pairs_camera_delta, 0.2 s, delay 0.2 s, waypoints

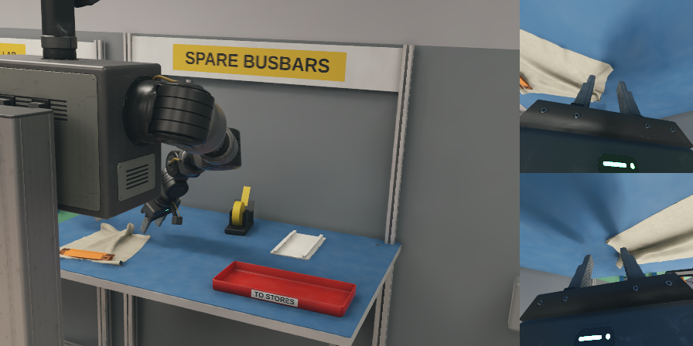R -338 164 1786, -43 66 62, -62 28 -73, 50. L -505 135 1839, 38 92 13, 24 -23 94, 40. Base. Camera 1514, 4 -97 -23

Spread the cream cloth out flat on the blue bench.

R: position x=-10 y=+0 z=-7 rotation rx=-5.2 ry=+2.1 rz=+5.2 | L: position x=+0 y=+0 z=-1 rotation rx=-0.7 ry=-0.4 rz=+0.4 | base forward=+0 left=+0 turn_left=+0.1
